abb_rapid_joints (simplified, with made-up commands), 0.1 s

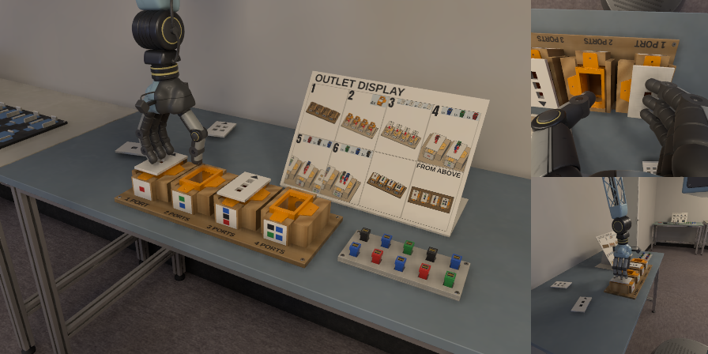R joints -15 67 -5 123 7 -10 -97, 497 49 114, 2 -10 -100, -23 97 -10, 82, tips 0 -54 176, 30 51 178, 0 51 178, -30 51 178. Torso joints 852. Camera -120 -791 577, 66 60 -46, 68 -74 1
MoveAbsJ [-14.8,66.7,-4.8,123.4,6.7,-9.9,-96.9], v10, fine, tool0;
g_MoveTo 81.5;
Set_thumb [0.0,-53.7,176.1];
Set_index [30.3,51.0,177.9];
Set_middle [0.0,51.1,177.9];
Set_ring [-30.3,51.1,177.9];
Set_torso [851.9];

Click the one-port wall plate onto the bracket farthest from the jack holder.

MoveAbsJ [-15.1,68.2,-5.1,122.4,6.7,-10.3,-96.6], v80, fine, tool0;
g_MoveTo 82.0;
Set_thumb [0.0,-54.4,176.0];
Set_index [30.3,51.3,178.0];
Set_middle [0.0,50.7,177.9];
Set_ring [-30.3,50.7,178.0];
